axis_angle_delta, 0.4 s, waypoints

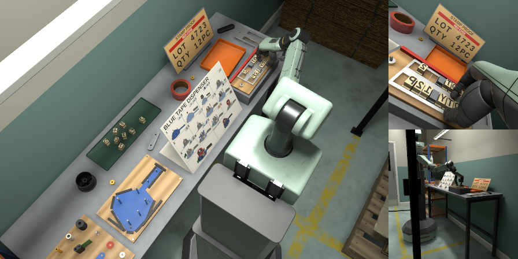R 738 326 961, 0 2 -100, 8 100 2, 14, tips 19 34 149, 20 80 150, 8 53 84, -14 48 78. Base. Camera -392 -62 2296, 40 30 -87, 57 -82 -2

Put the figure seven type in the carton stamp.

position: -1.2 1.1 14.9; rotation: 0.01 0.13 -0.99 1.4; gripper: 1.4; thumb: 0.0 -0.1 0.0; index: 0.0 0.0 0.0; middle: 0.0 0.0 0.4; ring: 0.0 0.0 0.2
